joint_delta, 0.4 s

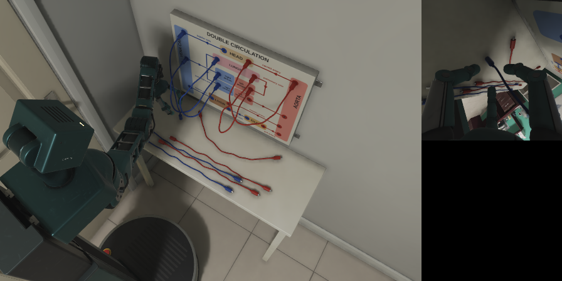R joints -34 53 58 5 -108 115, 554 236 86, 11 -55 -83, 14 -82 56, 52, tips 0 -34 153, 30 17 152, -30 17 152. Torso joints 515. Base. Camera 30 -455 1262, 37 33 -87, 64 -76 -2

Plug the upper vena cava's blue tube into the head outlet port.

R519461504489518402489t500507499i494497499m505497499 B500500500
